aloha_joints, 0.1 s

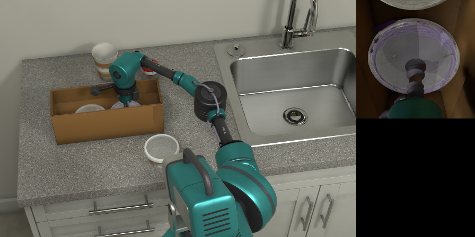R joints 126 44 -97 49 -84 93 -54, 570 -324 54, 1 2 -100, 85 -52 0, 0. Torso joints 392. Camera -336 626 1427, 40 -55 -73, -81 -59 0
[2.191, 0.772, -1.700, 0.862, -1.458, 1.618, -0.939, 0.00, 0.392]

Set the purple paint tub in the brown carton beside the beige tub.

[2.191, 0.766, -1.704, 0.858, -1.462, 1.620, -0.939, 0.00, 0.392]
